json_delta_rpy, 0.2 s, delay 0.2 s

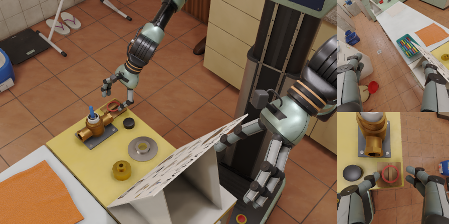R 317 -407 49, 41 -29 -86, -17 -96 24, 57, tips 0 -38 146, 12 36 147, -12 36 146. L 590 153 485, 70 -28 -66, -60 -72 -34, 126, tips 0 75 145, 12 -74 147, -12 -74 147. Base. Camera 938 245 1036, -53 -36 -77, -57 82 1

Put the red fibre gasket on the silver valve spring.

{"right": {"position": {"x": 1.1, "y": -0.3, "z": -3.8}, "rotation": {"roll": 3.0, "pitch": 4.2, "yaw": 0.1}, "grip": 0.46}, "left": {"position": {"x": 0.2, "y": -0.4, "z": -0.1}}}
